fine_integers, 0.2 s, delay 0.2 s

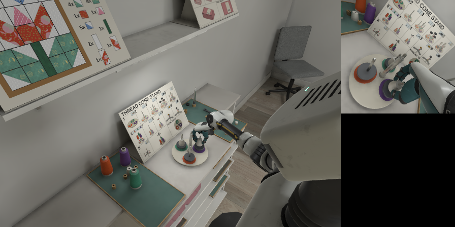R 475 -560 75, 0 0 -100, 99 10 0, 23, tips 15 26 125, 24 63 125, 7 65 125, -10 43 56, -22 41 51. Base. Camera 42 238 941, 50 -62 -61, -78 -63 1
47506,-55978,7508,-21035,-23330,9,2332,1539,2609,12460,2424,6350,12536,671,6533,12535,-1018,4270,5578,-2226,4133,5071,0,0,0

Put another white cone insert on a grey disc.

47461,-55999,6163,-21063,-23337,31,831,1662,3550,12265,2321,5777,12370,651,6210,12396,-1026,4282,5545,-2183,4133,5121,-2,-4,0
